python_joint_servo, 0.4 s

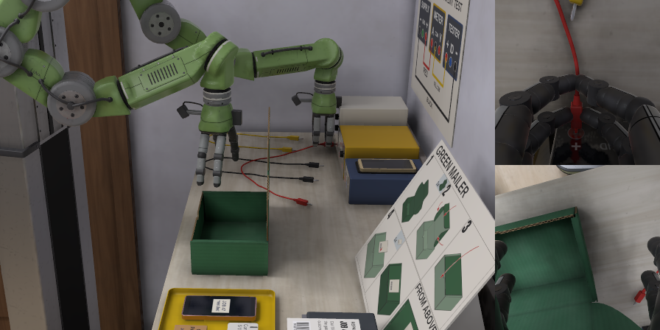R joints -22 -39 77 74 59 -146 -9, 381 -76 138, 0 0 -100, 0 100 0, 126, tips 18 -74 147, 18 74 147, -18 74 147, -18 -74 147. L joints 26 23 20 52 39 -118 -64, 539 419 32, -2 0 -100, -21 98 0, 0, tips 18 3 144, 18 -6 146, -18 -11 146, -18 10 146. Torso joints 813. Base. Camera 788 -1404 719, -23 89 -38, 97 25 0
right.servo_j([-0.385, -0.680, 1.348, 1.286, 1.024, -2.552, -0.162])
right.gripper.move(0.126)
right.move_thumb(0.018, -0.074, 0.147)
right.move_index(0.018, 0.074, 0.147)
right.move_middle(-0.018, 0.074, 0.147)
right.move_ring(-0.018, -0.074, 0.147)
left.servo_j([0.447, 0.397, 0.344, 0.912, 0.686, -2.054, -1.111])
left.gripper.move(0.000)
left.move_thumb(0.018, 0.003, 0.144)
left.move_index(0.018, -0.006, 0.146)
left.move_middle(-0.018, -0.011, 0.146)
left.move_ring(-0.018, 0.010, 0.146)
torso.move(0.813)
base.move(0.000, 0.000, 0.000)

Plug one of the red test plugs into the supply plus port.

right.servo_j([-0.383, -0.672, 1.346, 1.278, 1.024, -2.552, -0.164])
left.servo_j([0.437, 0.467, 0.308, 0.854, 0.664, -2.012, -1.124])
left.move_thumb(0.018, -0.025, 0.125)
left.move_index(0.018, 0.035, 0.113)
left.move_middle(-0.018, 0.032, 0.114)
left.move_ring(-0.018, -0.033, 0.113)
